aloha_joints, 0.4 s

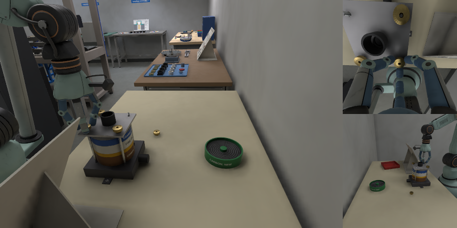R joints -3 -24 129 0 64 127, 242 13 169, 0 0 -100, -56 -83 0, 25, tips 0 -21 146, 17 10 147, -18 10 147. Torso joints 168. Base. Camera 500 -430 431, -4 88 -47, 100 2 -5
[-0.055, -0.416, 2.247, -0.008, 1.123, 2.217, 0.18, 0.000, -0.021, 0.146, 0.017, 0.010, 0.147, -0.018, 0.010, 0.147, 0.168, 0.000, 0.000, 0.000]

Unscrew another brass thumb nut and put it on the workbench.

[-0.060, -0.412, 2.247, -0.013, 1.120, 1.930, 0.04, 0.000, -0.004, 0.138, -0.004, -0.003, 0.134, 0.003, -0.002, 0.134, 0.168, 0.000, 0.000, 0.000]
